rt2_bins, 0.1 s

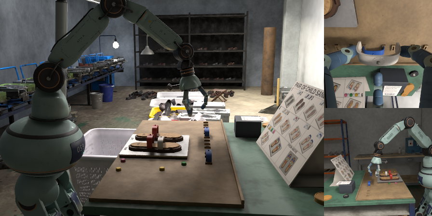R 559 177 994, 20 0 -98, 48 87 10, 68, tips 0 -45 146, 39 25 145, -29 17 144. Base. Camera 593 -1249 1299, -12 97 -21, 99 12 -1

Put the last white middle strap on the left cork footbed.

0 113 112 128 128 126 128 160 128 128 128 128 128 128 128 128 128 128 128 128
